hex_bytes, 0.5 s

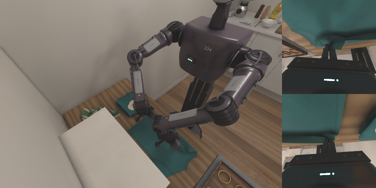R 72 878 569, 43 83 36, -65 0 76, 3. L 215 857 337, 52 85 12, -23 0 97, 4. Base. Camera 1725, -2 75 66, 100 3 0

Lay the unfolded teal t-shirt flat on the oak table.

87C80381B80D7357F9FFC90F7D18B785A6BF87DFDD800800800
